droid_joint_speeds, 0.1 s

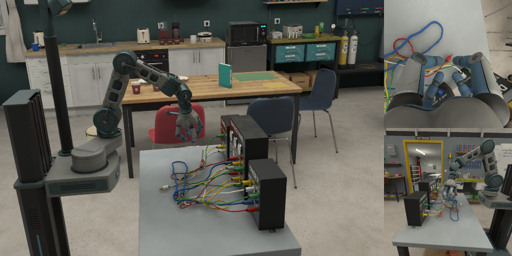R joints -61 67 15 115 -25 41 -3, 516 222 166, 14 30 -94, 95 23 21, 37, tips 0 -28 157, 28 0 157, 0 28 157, -28 0 157. Torso joints 589. Base. Camera 348 -1524 862, 9 93 -35, 99 -11 -3

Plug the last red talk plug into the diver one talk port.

[0.01, -0.46, 0.46, -0.42, 0.09, -0.06, -0.17, 0.77, 0.000, 0.000, 0.000, 0.000, 0.000, 0.000, 0.000, 0.000, 0.000, 0.000, 0.000, 0.000, 0.000, 0.000, 0.000, 0.00]
